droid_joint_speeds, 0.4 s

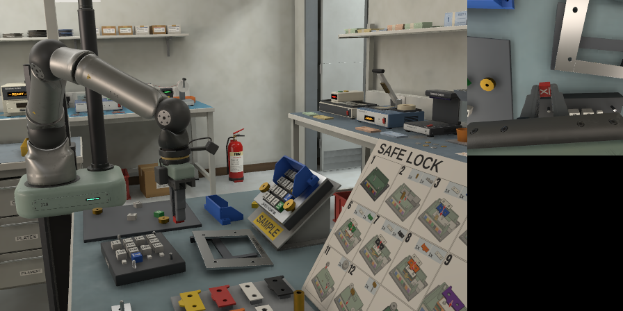R joints -5 51 41 76 -35 65 -50, 585 298 67, 0 0 -100, 98 17 -1, 17. Torso joints 500. Base. Camera 1634 119 428, -94 28 -21, 29 96 -3

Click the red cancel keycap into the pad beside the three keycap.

[-0.12, 0.16, -0.37, -0.53, 0.28, 0.14, 1.42, 0.93, 0.001, 0.000, 0.000, 0.000]
